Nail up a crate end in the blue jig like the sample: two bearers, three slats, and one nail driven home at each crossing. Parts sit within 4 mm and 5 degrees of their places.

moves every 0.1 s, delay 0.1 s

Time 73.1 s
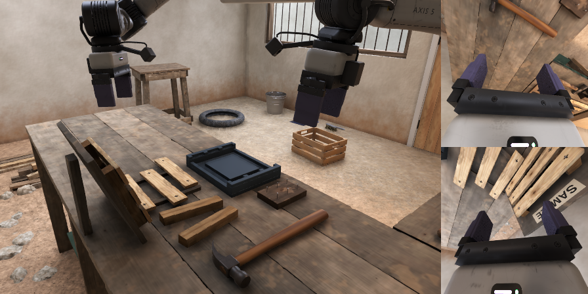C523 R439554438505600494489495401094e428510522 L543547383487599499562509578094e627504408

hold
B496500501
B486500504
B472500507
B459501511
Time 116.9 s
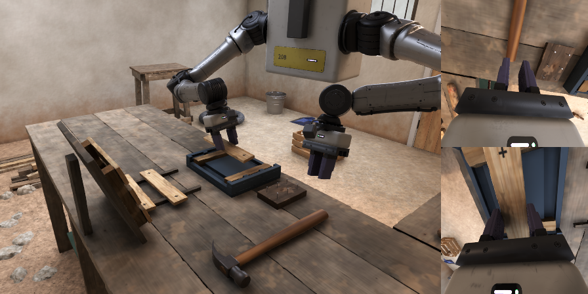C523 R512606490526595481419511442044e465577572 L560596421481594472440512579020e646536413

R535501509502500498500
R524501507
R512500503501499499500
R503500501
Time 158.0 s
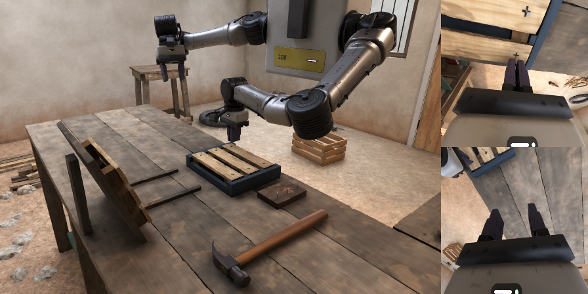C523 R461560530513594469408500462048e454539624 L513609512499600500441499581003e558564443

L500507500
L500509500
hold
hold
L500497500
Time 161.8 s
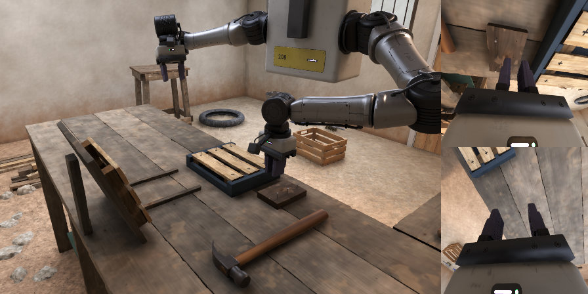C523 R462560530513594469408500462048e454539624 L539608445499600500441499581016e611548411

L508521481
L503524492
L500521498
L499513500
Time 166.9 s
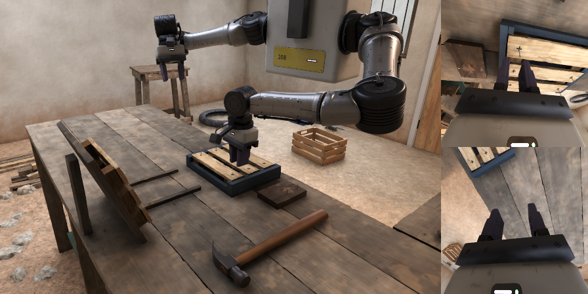C523 R461560530513594469408500462048e454539623 L517604457498600502441497581016e589550416

L543504482
L547506480
L547506480499500499500
L545507481e546491494
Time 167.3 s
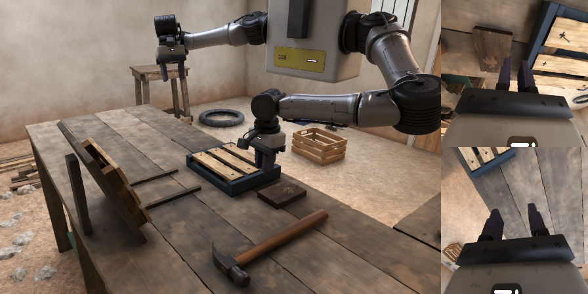C523 R462560530513594469408500462048e454539624 L537606449499600500441499581016e609549412

R500500500 L540510483
L529515488
L516521494
L506523498
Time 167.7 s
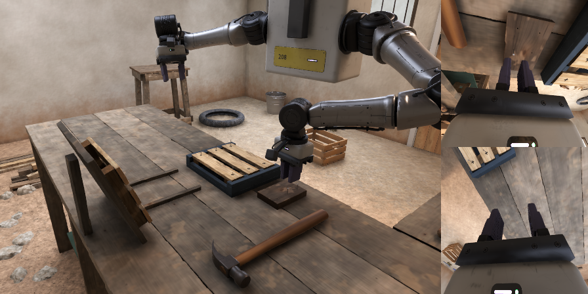C523 R462560530513594469408500462048e454539624 L550613443500600500441500581016e623548411

L501521499
L500512499
L500504500
hold
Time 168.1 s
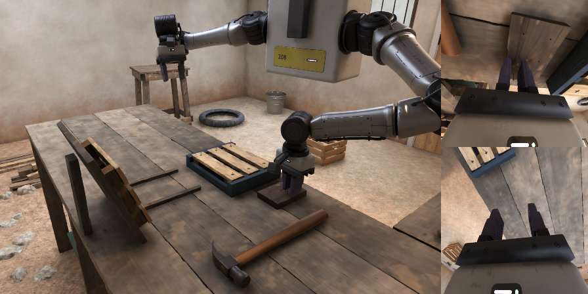C523 R462560530513594469408500462048e454539623 L551619443500600500441500581016e623550412

hold
L499499501
L498499502499500500484
hold
hold
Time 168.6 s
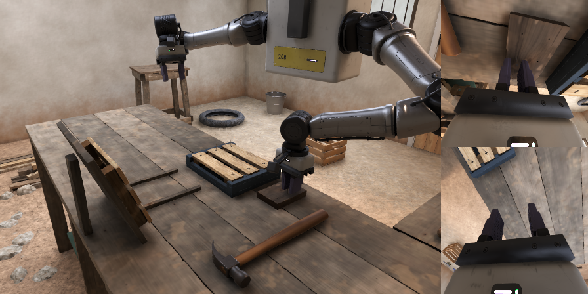C523 R462560530513594469408500462048e454539623 L550618444500600499441500581016e622551412

hold
hold
hold
L500499500
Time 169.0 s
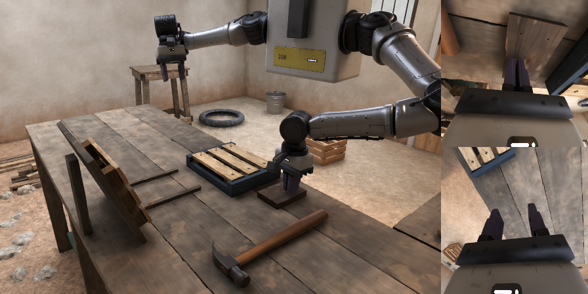C523 R462560530513594469408500462048e454539623 L550618444500600499441500581003e622551412

L500491500
L499482501
L497473502
L494469506
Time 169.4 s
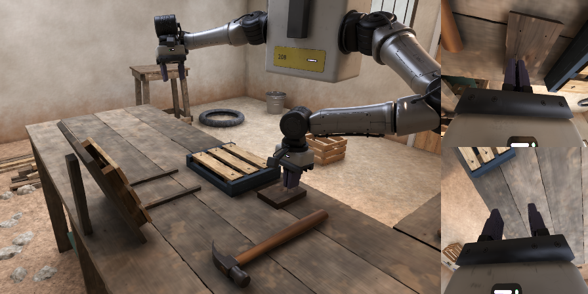C523 R462560530513594469408500462048e454539624 L550613444500600499441500581003e622548411

L483478517e477495498
L472491528e460503501
L467499533
L467501533
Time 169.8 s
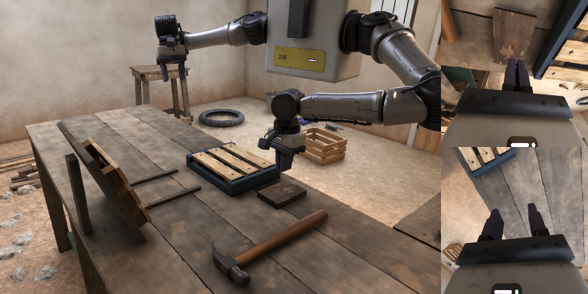C523 R462560530513594469408500462048e454539623 L543605451500600499441501581003e613547411

L469502531
L472502529
L478502522
L484502515
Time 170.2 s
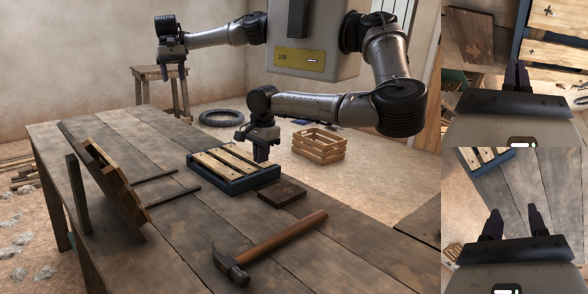C523 R461560530513594469408500462048e454539623 L528606466500600499441501581003e591553417

L492502507
hold
L501500500
hold
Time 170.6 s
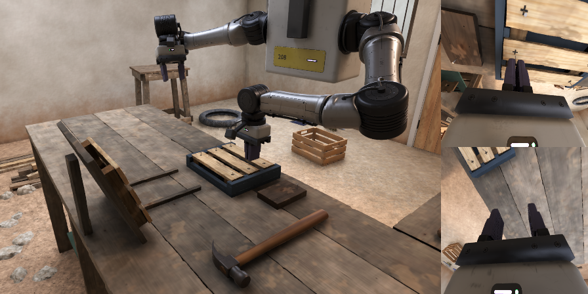C523 R462560530513594469408500462048e454539623 L525607469500600499441500581003e589554418

L500500500
L500502500502500500500
L500505500503500501500
L501509500
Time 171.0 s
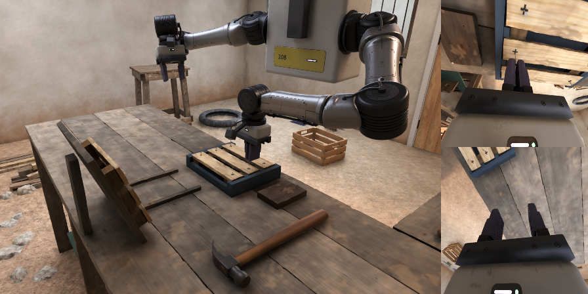C523 R462560530513594469408500462048e454539623 L525607469500600501441499581003e590555418

L501511499501499501500
L500508499
hold
hold
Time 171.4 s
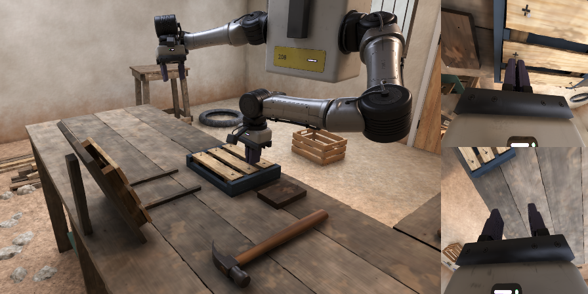C523 R462560530513594469408500462048e454539624 L525610469498600503441497581003e591556418

L500498500500500500500
L499494500
L500499500500500501500
L501508500e501500500
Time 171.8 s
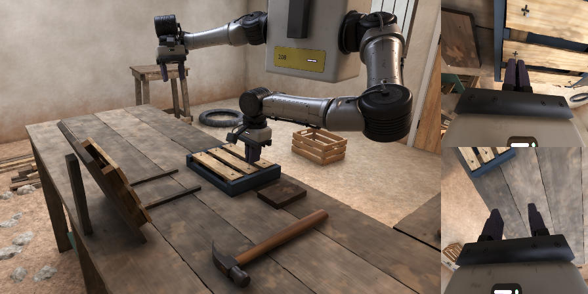C523 R462560530513594469408500462048e454539624 L525608469498600503441496581003e591555418

L501508500
hold
hold
hold
L500498500
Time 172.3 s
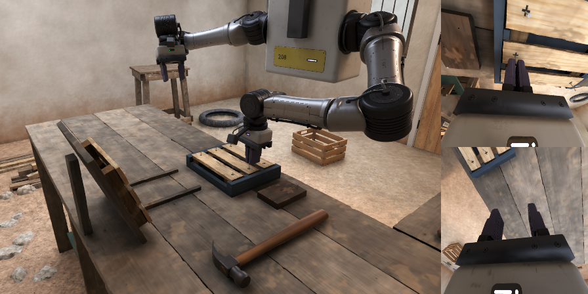C523 R462560530513594469408500462048e454539624 L525610469497600503441496581003e591555418

L499494501500500500500
L499499500
L500507499
L501508499
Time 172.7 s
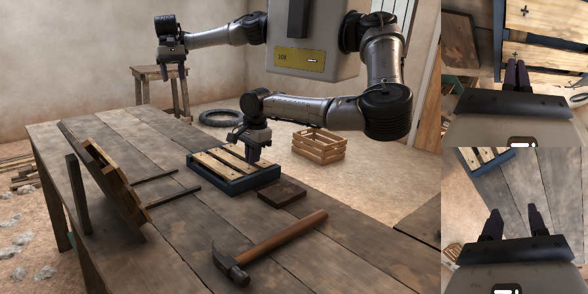C523 R462560530513594469408500462048e454539624 L525609469497600503441496581003e591555418

hold
hold
L501505500500500500517
hold
hold
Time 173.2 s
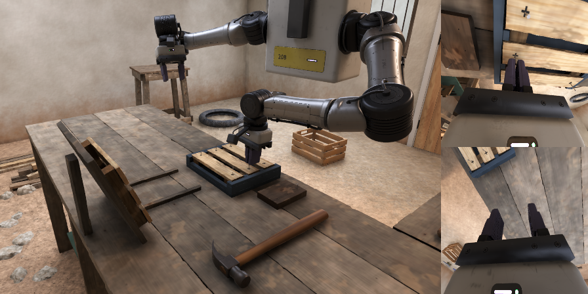C523 R462560530513594469408500462048e454539624 L525610468496600503441495581003e592555418

hold
hold
hold
L500499500
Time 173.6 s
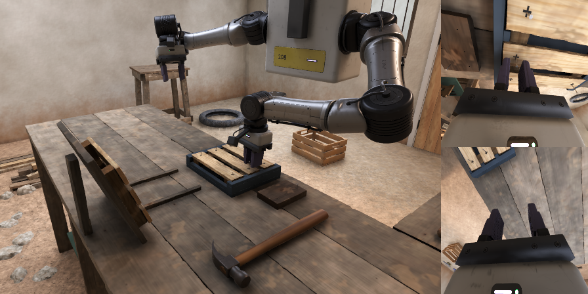C523 R462560530513594469408500462048e454539623 L526611468496600503441496581020e592556418

hold
hold
hold
L500491500
L501482499500500500496
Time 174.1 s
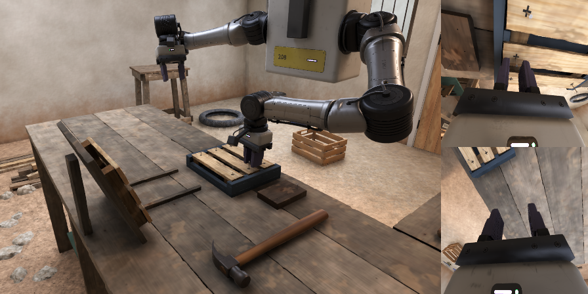C523 R462560530513594469408500462048e454539623 L526611468496600503441496581020e592555418

L508483495
L518489490500500499500
L530498483
L539504478499500498500
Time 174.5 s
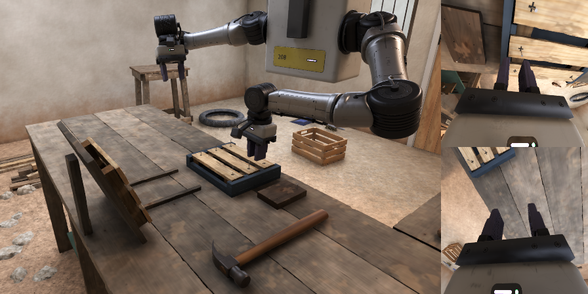C523 R461560530513594469408500462048e454539623 L529604466497600503441496581020e596552415

L543506475
L543506475499500499500
L541508476499500499500e546489497
L535510480499500498500e540490498
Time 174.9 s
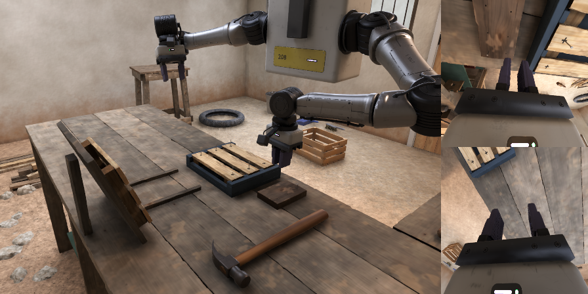C523 R462560530513594469408500462048e454539624 L549607454499600501441498581016e621548411

L524515486e526497501
L513522493
L505523497
L501520499
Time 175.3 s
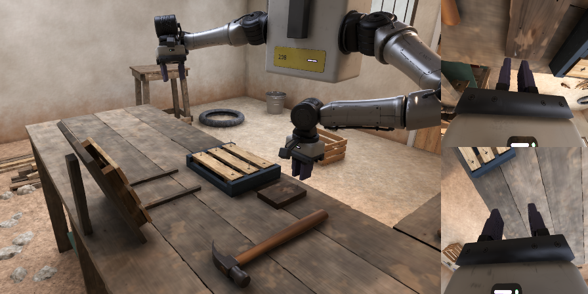C523 R462560530513594469408500462048e454539624 L558613449500600501441499581016e628548412

L499511500
hold
L500500500
hold
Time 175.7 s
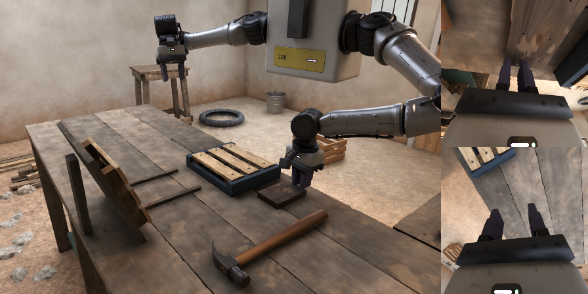C523 R462560530513594469408500462048e454539623 L559619449500600501441500581016e628550412

hold
L499500500
L498500501499501500484
hold
L500500500500500500500
hold
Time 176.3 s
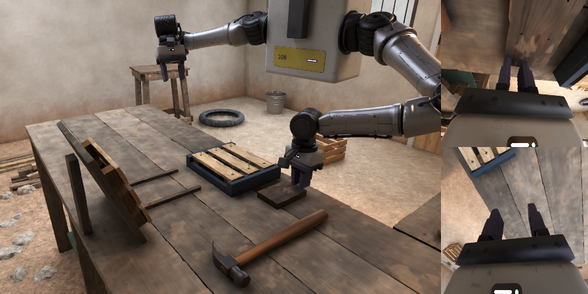C523 R462560530513594469408500462048e454539623 L558619449500600500442500581016e628551412

hold
hold
L500499500
L500492500
